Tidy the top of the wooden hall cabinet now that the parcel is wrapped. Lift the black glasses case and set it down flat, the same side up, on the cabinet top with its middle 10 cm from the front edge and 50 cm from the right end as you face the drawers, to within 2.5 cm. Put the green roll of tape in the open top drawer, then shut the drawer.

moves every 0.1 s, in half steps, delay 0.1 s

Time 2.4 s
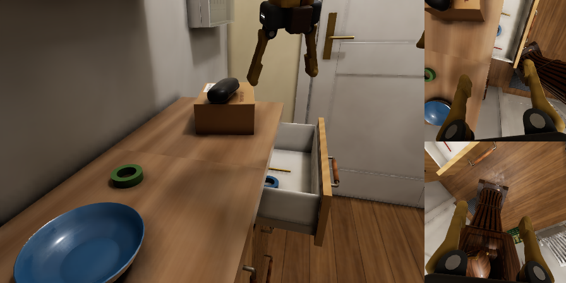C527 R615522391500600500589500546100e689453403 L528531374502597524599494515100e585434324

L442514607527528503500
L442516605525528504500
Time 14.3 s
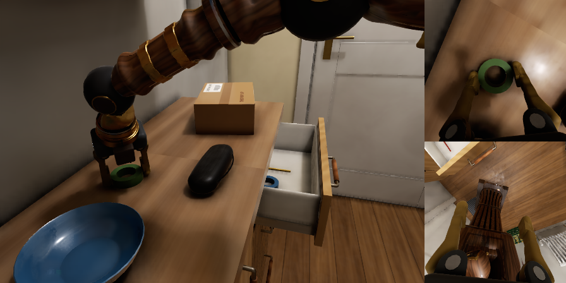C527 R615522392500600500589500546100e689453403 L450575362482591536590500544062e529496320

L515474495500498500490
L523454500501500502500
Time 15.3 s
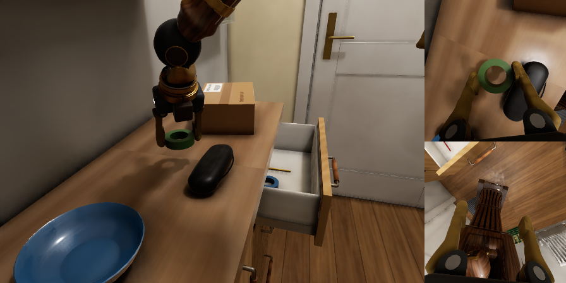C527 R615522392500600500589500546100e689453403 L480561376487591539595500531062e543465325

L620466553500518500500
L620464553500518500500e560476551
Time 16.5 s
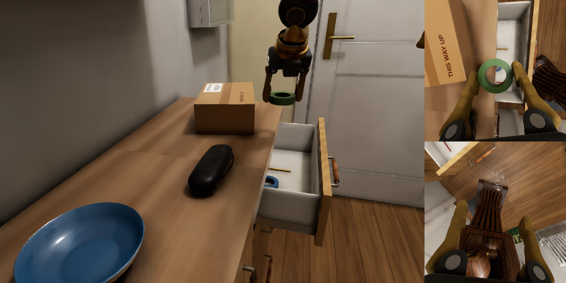C527 R615522392500600500589500546100e689453403 L541553411503592540600500493062e575448339

L579566580502534499500
L572570577502532499500e507608585
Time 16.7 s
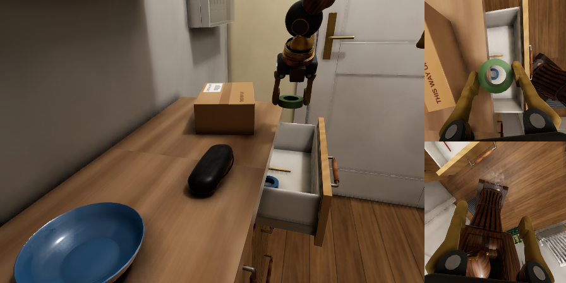C527 R615522392500600500589500546100e689453403 L549558418507592539598500482062e575452344

L557578567502524499500e506614578
L541586556e504620571
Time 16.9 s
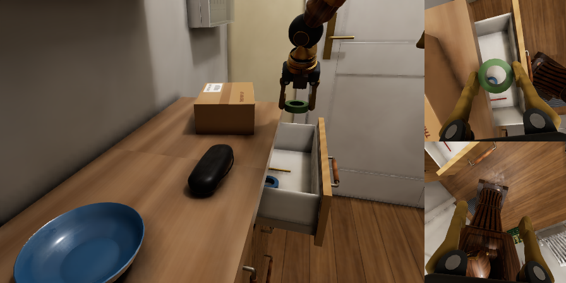C527 R615522392500600500589500546100e689453403 L555565425511592538596500472062e576459350

L526594544e499626562
L515600535e496632554
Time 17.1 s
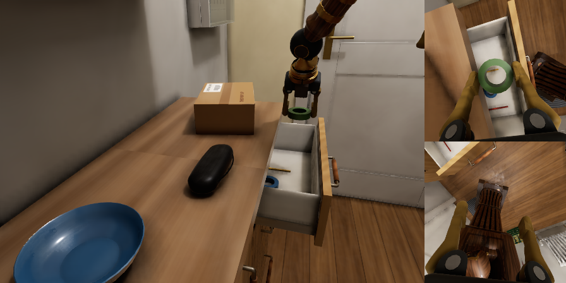C527 R615522392500600500589500546100e689453403 L559573431513592538595499469062e577466355

L511606530e498640547
L510610528
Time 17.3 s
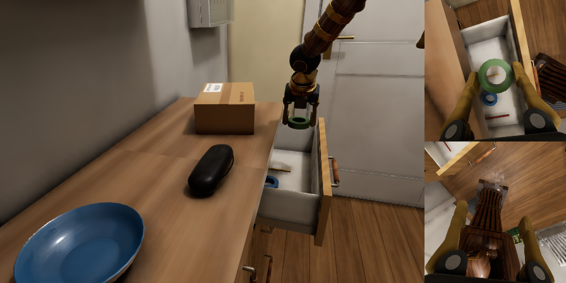C527 R615522392500600500589500546100e689453403 L560582434513592538595499469062e577475359

L509614526
L509612525
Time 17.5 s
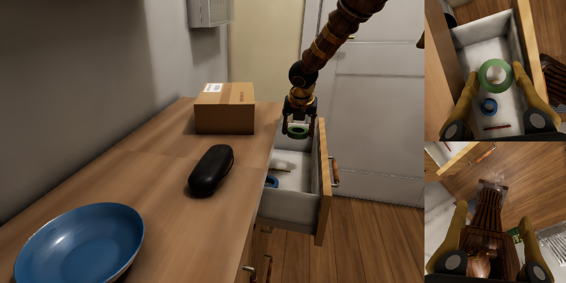C527 R615522392500600500589500546100e689453403 L561592438513592538595499469062e577484363

L506604517
L503592508
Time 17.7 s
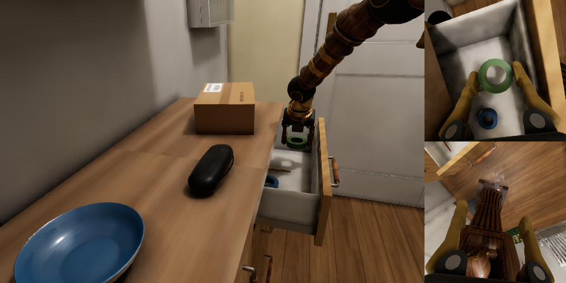C527 R615522392500600500589500546100e689453403 L562602441514592538595499469062e577495365

L501574497
L501554491
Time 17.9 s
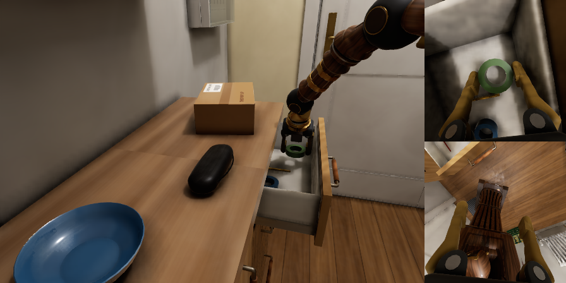C527 R615522392500600500589500546100e689453403 L563611442513592538595499469062e578506366

L500536487
L499522485
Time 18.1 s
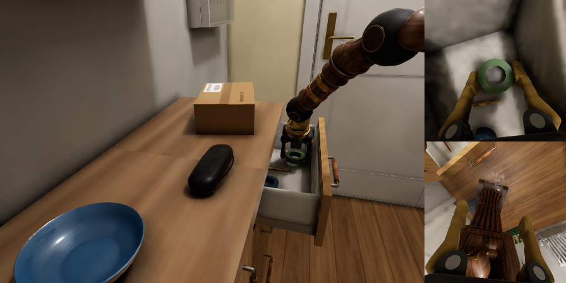C527 R615522392500600500589500546100e689453403 L563616442513592538595499469062e578513365

L499510485
hold
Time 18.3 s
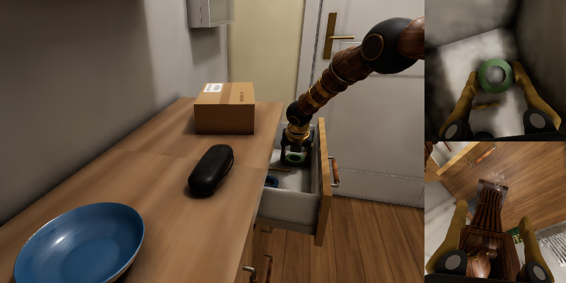C527 R615522392500600500589500546100e689453403 L563618442513592538595499469062e578516365

hold
hold
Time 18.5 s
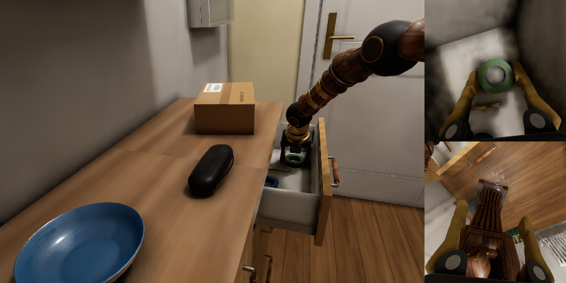C527 R615522392500600500589500546100e689453403 L563619442513592538595500469062e578517365

hold
L500494487500500500510
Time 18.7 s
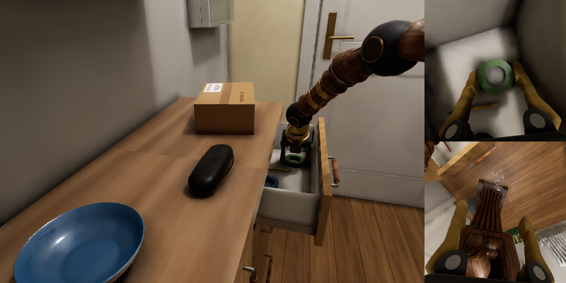C527 R615522392500600500589500546100e689453403 L563619442513592538595499469062e578517365

hold
hold
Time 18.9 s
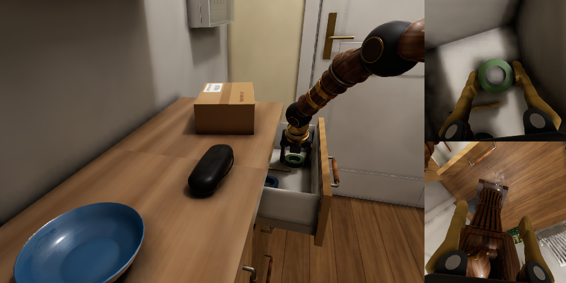C527 R615522392500600500589500546100e689453403 L562619442513592538595499469068e578517365

L503492484502498499500
L504488486
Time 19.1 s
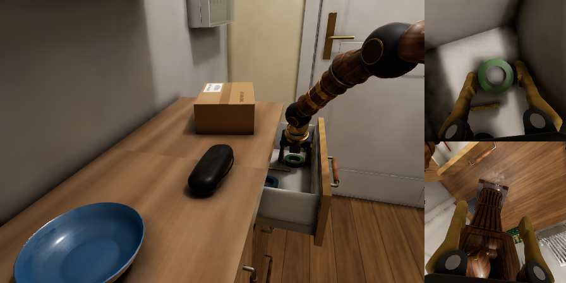C527 R615522392500600500589500546100e689453403 L562619442513592538595499469072e578518365

L500466487
L498440488
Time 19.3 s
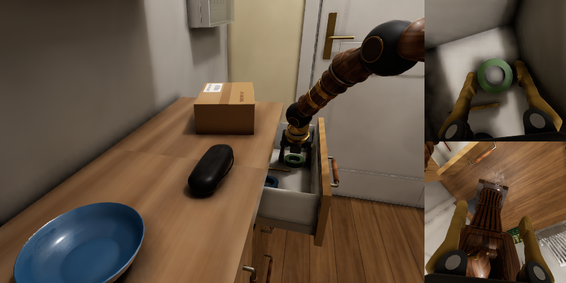C527 R615522392500600500589500546100e689453403 L563619442513592538595499469072e578517365

L496408482
L498388475
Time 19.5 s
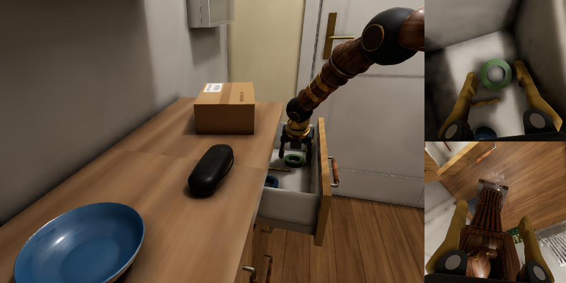C527 R615522392500600500589500546100e689453403 L562613442513591538595500469072e578512365

L496372470e501406497
L497372467502498499500e509406490
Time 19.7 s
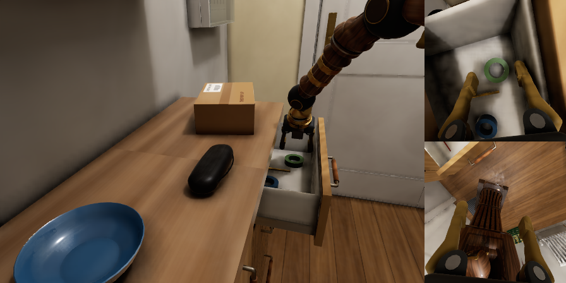C527 R615522392500600500589500546100e689453403 L562603440513591539595500469072e577501365

L508384463504488501500e517410488
L525404455506478500500
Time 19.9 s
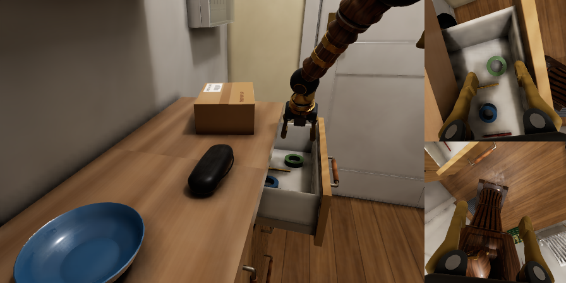C527 R615522392500600500589500546100e689453403 L562592438512591540595500470072e577489364

L537438438509466501500
L543470419511460500500
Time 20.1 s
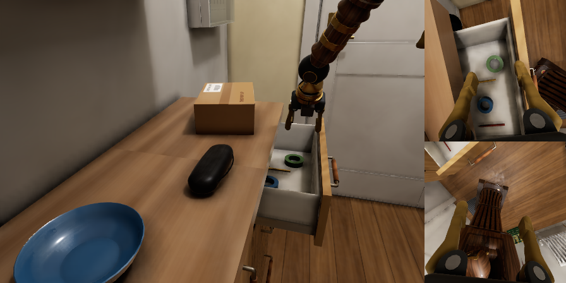C527 R615522392500600500589500546100e689453403 L565584434509590542597501477072e578478361

L549494404511456500500
L549502400513456500500
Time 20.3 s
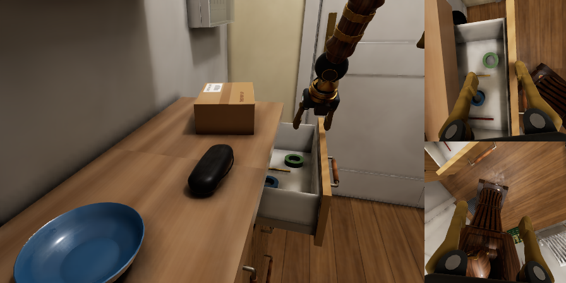C527 R615522392500600500589500546100e689453403 L569581428503588547599502490072e576470357

L551504397513456502500
L549506400511456502500
